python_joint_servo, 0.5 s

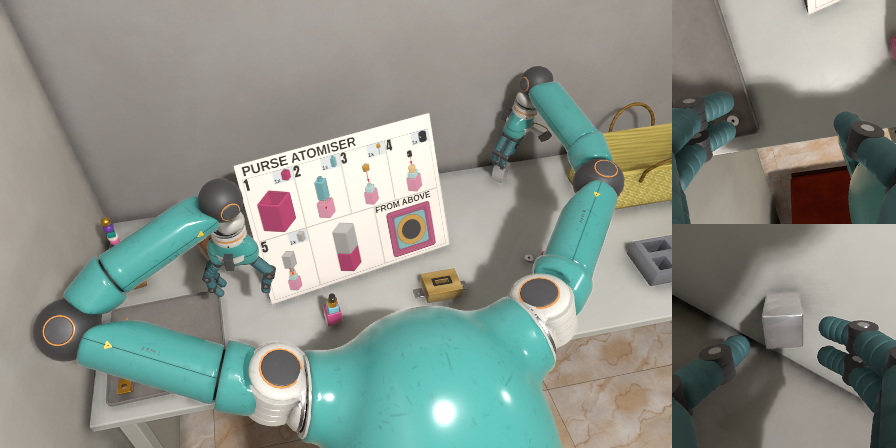R joints 110 79 -68 54 97 -93 -121, 629 -479 80, 9 7 -99, -55 83 1, 48, tips 0 -33 146, 12 32 146, -12 32 146. L joints 124 97 -56 133 -56 102 -39, 346 253 172, 0 0 -100, -33 -95 0, 70, tips 0 44 146, 12 -42 147, -12 -43 147. Torso joints 326. Base. Camera -322 236 1034, 66 -17 -73, -28 -96 -3
right.servo_j([1.927, 1.380, -1.181, 0.946, 1.690, -1.627, -2.120])
right.gripper.move(0.048)
right.move_thumb(0.000, -0.033, 0.146)
right.move_index(0.012, 0.032, 0.146)
right.move_middle(-0.012, 0.032, 0.146)
left.servo_j([2.160, 1.694, -0.976, 2.314, -0.982, 1.785, -0.675])
left.gripper.move(0.070)
left.move_thumb(0.000, 0.044, 0.146)
left.move_index(0.012, -0.042, 0.147)
left.move_middle(-0.012, -0.043, 0.147)
torso.move(0.326)
base.move(0.000, 0.000, 0.000)

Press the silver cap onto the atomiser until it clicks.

right.servo_j([1.903, 1.377, -1.179, 0.960, 1.684, -1.598, -2.113])
right.gripper.move(0.040)
right.move_thumb(0.000, -0.028, 0.145)
right.move_index(0.012, 0.028, 0.146)
right.move_middle(-0.012, 0.028, 0.146)
left.move_index(0.012, -0.043, 0.147)
